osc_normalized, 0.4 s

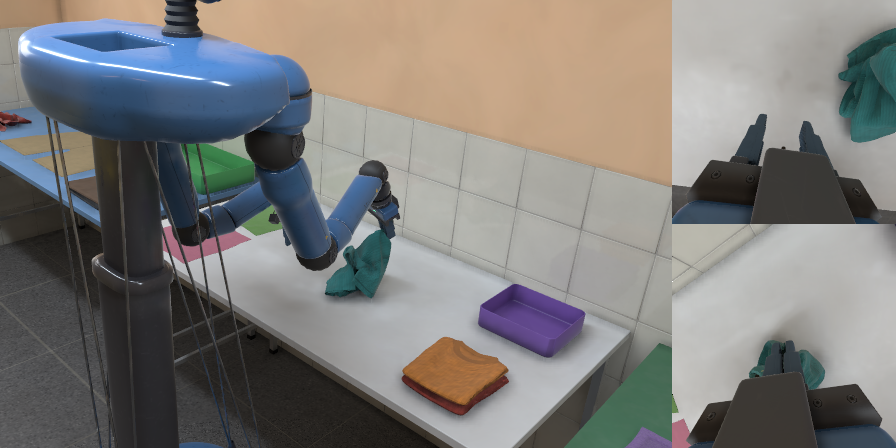R 650 -92 172, 42 0 -91, -27 -95 -13, 7. L 509 143 97, 15 0 -99, -2 -100 0, 48. Base. Camera -753 -1111 953, 69 60 -40, 67 -74 5

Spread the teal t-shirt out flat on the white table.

[-0.047, -0.228, 0.281, 0.173, -0.146, -0.302, 0.85, 0.004, 0.064, 0.070, -0.003, -0.060, -0.001, -0.11, 0.000, 0.000, 0.000]
